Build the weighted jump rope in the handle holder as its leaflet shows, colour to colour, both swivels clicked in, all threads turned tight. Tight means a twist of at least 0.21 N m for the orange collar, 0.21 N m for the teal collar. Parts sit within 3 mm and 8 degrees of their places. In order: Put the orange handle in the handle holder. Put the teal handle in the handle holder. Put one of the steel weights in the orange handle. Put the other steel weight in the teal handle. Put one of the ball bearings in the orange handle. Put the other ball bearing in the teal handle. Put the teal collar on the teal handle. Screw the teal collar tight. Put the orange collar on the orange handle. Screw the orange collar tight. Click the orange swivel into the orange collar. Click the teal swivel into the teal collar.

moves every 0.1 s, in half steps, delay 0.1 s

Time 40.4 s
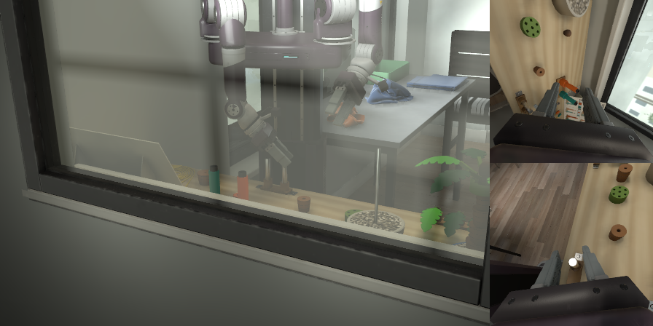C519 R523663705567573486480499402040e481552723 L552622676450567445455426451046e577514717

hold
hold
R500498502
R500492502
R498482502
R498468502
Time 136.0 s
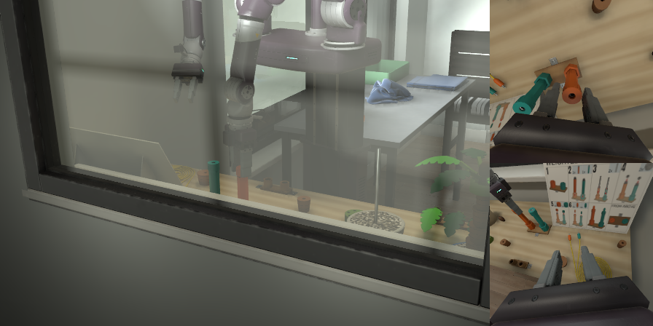C519 R439622746485567427402500520038e458515789 L487653657499600500566500425044e508531674

L502498502500394502500
L502498500500394502500
L502498500502392500500
L502498500502392500500
L502498500500392500500
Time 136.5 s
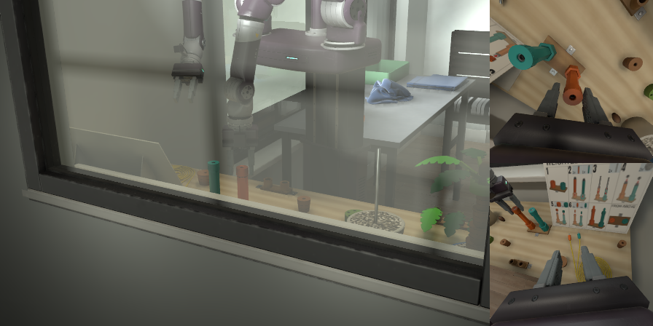C519 R439622746485567427402500520038e458515789 L487653657500600500598500518044e508531674

L502500500500394502500
L502500502500394502500
L504498502502392500500
L504498500502392500500
L502498500500394502500
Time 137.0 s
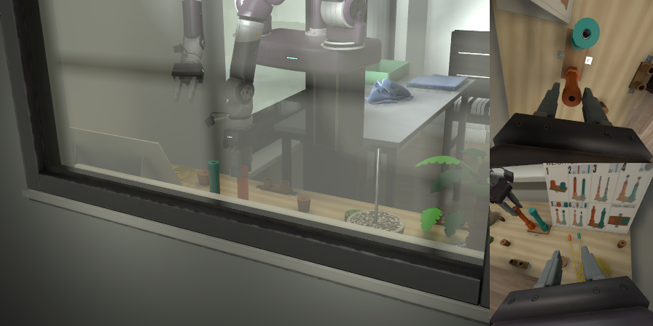C519 R439622746485567427402500520038e458515789 L488653657500600500534500594044e508531674

L502498500500392502500
L502498500500400500500
L502498500500440500500
L502498502500488500478
L502498500500542500500
